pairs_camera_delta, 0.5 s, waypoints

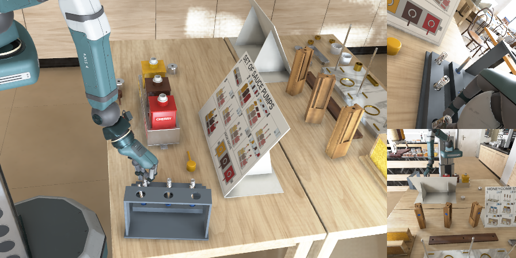R -142 146 1167, -7 77 64, 88 35 -33, 3, tips 15 33 124, 16 58 126, 7 44 68. Base. Camera 1723, 7 -77 -64

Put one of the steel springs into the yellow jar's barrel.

position x=+4 y=-55 z=-27 rotation rx=+0.1 ry=-1.1 rz=-1.0 grip=-3 thumb thumb_x=+0 thumb_y=+7 thumb_z=-2 index index_x=+1 index_y=-7 index_z=-3 middle middle_x=+0 middle_y=+0 middle_z=-5 | base forward=+0 left=+0 turn_left=+0.0
